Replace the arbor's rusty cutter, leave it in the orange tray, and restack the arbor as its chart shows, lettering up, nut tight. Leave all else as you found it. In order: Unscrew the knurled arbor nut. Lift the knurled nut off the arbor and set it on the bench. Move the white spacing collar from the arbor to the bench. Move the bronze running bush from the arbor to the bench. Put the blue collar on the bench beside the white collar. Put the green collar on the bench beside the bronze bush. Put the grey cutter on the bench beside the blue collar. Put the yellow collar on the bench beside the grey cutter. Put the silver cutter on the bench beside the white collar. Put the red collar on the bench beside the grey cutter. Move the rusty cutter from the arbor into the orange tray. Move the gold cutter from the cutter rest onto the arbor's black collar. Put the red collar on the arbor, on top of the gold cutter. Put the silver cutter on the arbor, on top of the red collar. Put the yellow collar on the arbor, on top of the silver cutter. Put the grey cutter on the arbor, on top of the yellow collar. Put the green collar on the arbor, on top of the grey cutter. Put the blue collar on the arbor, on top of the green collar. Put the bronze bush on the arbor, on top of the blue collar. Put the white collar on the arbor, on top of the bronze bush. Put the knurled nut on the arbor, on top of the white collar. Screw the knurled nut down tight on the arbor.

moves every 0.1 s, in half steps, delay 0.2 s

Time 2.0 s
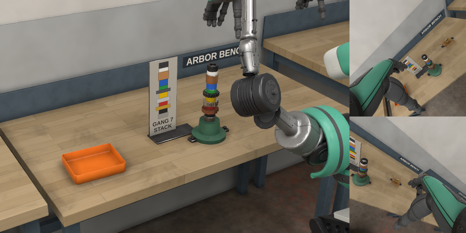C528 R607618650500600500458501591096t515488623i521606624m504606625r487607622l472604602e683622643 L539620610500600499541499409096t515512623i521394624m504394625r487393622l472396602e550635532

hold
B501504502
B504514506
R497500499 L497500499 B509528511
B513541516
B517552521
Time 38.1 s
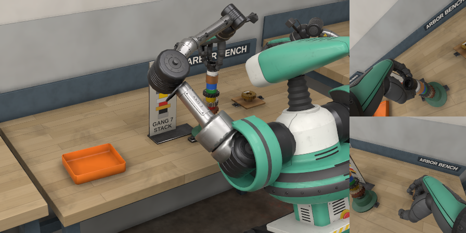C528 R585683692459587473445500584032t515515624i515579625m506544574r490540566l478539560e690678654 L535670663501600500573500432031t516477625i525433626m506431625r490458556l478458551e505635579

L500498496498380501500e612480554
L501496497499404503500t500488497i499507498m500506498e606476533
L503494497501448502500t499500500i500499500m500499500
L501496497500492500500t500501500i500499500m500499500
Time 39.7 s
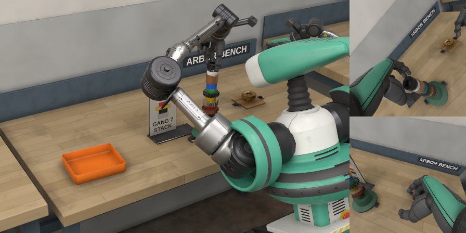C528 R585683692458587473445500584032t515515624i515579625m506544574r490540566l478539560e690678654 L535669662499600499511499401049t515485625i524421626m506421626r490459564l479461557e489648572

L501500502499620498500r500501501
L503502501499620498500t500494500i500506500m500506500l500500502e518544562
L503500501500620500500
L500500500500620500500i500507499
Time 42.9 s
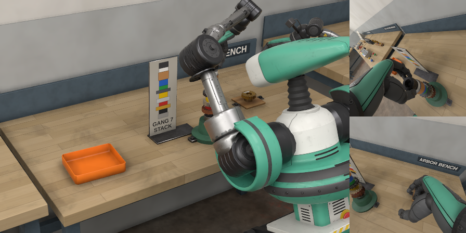C528 R585683692459587473445500584032t515515624i515579625m506544574r490540566l478539560e690678654 L535669663500600499599500516031t517477624i524432625m506431625r490457556l478458551e527630589

L501498497500536500500t500501500i499498500m500498500e464498484
L500500500500572500500t499502500i500498500m500497500
L500500500500600500500t499505500i500494500m500494500r500501501l500501501
L502500499500616500500t498506500i500492500m500493500r500501502l500500503e395518443
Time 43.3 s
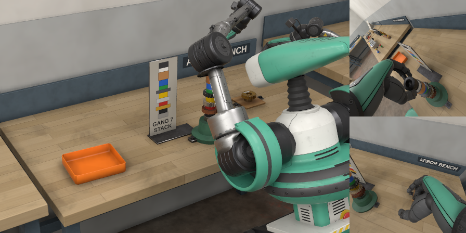C528 R585683692458587473445500584032t515515624i515579625m506544574r490540566l478539560e690678654 L535669662500600500600500506036t518479625i524429625m506429625r490457556l478458551e522630586

L502500499500620500500t498504500i500494500r500502506l500501504e386544453
L500500500500620500500r500501505l501503504
L500498500500620500500l501502505
L500498500500620500500r500500502
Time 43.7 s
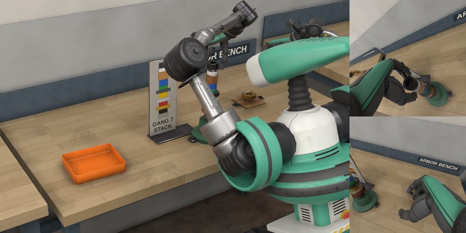C528 R585683692458587473445500584032t515515624i515579625m506544574r490540566l478539560e690677654 L535669662500600500574500433048t516485625i524422625m506422625r490459560l478459554e501636576

L500500500499620498500r500500502
L500502500499620498500r500500502l500500502
L500500500499620498500r500500502e471566514
L500500500500620500500r500500502
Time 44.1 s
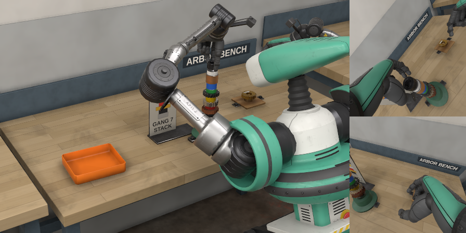C528 R585683692458587473445500584032t515515624i515579625m506544574r490540566l478539560e690678654 L535669662499600499500499400049t515485625i524422625m506422625r490459563l479461558e488650572

L500500500500620500500t500497500i500503500m500503500r500500502
L503500501500620500500t500494500i500505500m500505500e529534566
L502500499497620499500i500505500m500505500
L502500499498620501500t500495500i500505500m500505500
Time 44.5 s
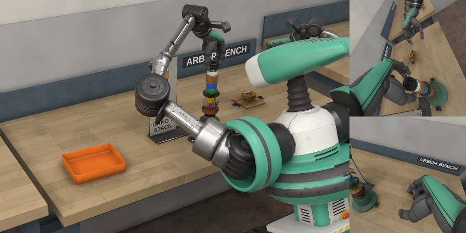C528 R585683692459587473445500584032t515515624i515579625m506544574r490540566l478539560e690678654 L535669662499600500426500432046t515484625i524423625m506423625r490459565l478461560e489660582

L502504499500612500500t500495500i500505500m500505500
L503502501500574500500t500495500i500505500m500505500e563488550
L502500499498532501500t499500500i500505500m500505500
Lt499500499i500505500m500505500
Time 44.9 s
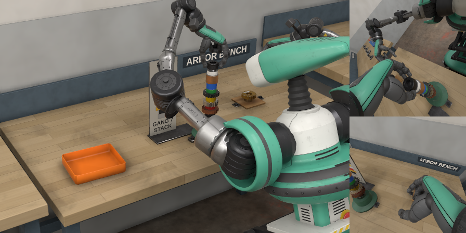C528 R585683692459587473445500584032t515515624i515579625m506544574r490540566l478539560e690677654 L535669662501600501400501504035t516479625i524430625m506429625r490459566l478461560e503660596

Lt499492498i499502499m500502499
Lt501482496i499504499m500505498r500500498l501499498
L500498500501492502500t502474494i499507498m500508497r500500497
L502498499501476502500t502475493i499509497m500509496l501500497
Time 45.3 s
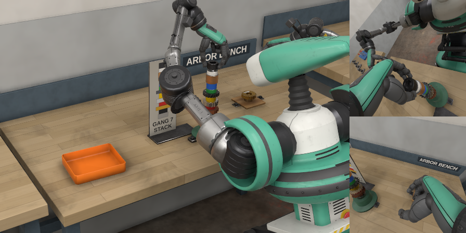C528 R585683692459587473445500584032t515515624i515579625m506544574r490540566l478539560e690677654 L536669662500600500401500511033t515480625i524433625m506432626r490459566l478461560e504659597

L502498499500448500500i499510497m500510496r500500497l500500497
L500498500502416499500r500500497e432504437
L500496500502394499500t502476494l500500498
L499496498502384499500r500500497l501499498
